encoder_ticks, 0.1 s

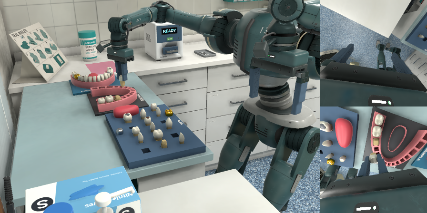R joints 120 64 -119 97 -78 86 13, 457 -371 139, 0 0 -100, 28 -96 0, 21. L joints 120 68 -95 108 -72 108 -137, 391 329 251, 0 0 -100, 0 -100 0, 110. Torso joints 421. Base. Camera 953 765 530, -47 -79 -40, -85 52 -3
3410,2778,690,3152,1163,3029,2193,21,3414,2816,963,3276,1233,3272,487,110,421,0,0,2048

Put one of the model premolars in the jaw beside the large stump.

3409,2798,687,3153,1153,3029,2210,0,3414,2816,963,3276,1232,3272,487,110,421,0,0,2048
